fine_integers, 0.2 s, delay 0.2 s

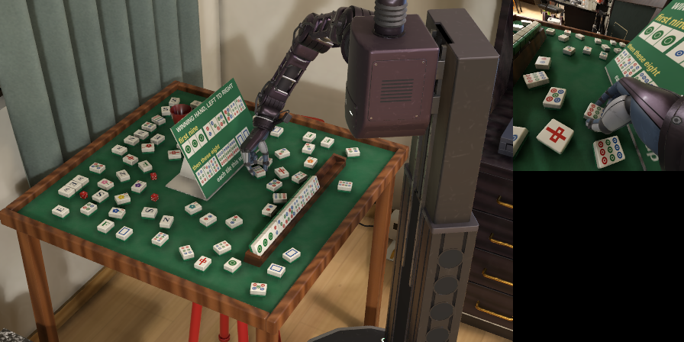R 282 -381 20, -18 38 -91, 90 43 0, 15, tips 13 20 105, 12 58 105, 6 37 62, -8 34 55, -18 33 50. Base. Camera 476 1558 1367, -8 -82 -57, -100 10 0
28214,-38102,2041,-14745,-23278,-3257,1524,1256,1950,10473,1215,5796,10520,570,3672,6217,-827,3422,5522,-1809,3287,5017,0,0,0

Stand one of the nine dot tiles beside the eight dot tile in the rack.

27962,-38018,5432,-14520,-23467,-3403,6,1460,3758,9975,1548,4023,10031,570,3672,5916,-827,3422,5322,-1759,3287,4816,-9,-4,2
